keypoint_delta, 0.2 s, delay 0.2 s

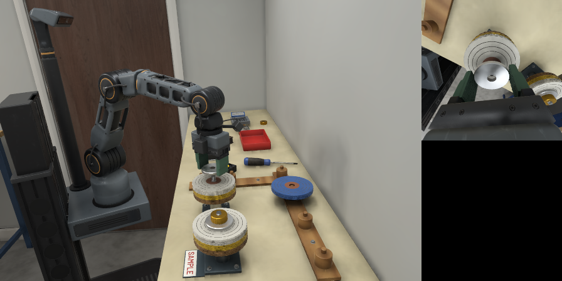R -24 381 810, 0 100 0, 74 0 -68, 63. Base. Camera 535, -3 35 94, 100 8 0

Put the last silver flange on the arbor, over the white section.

R501525500505499496495499505 B500500500
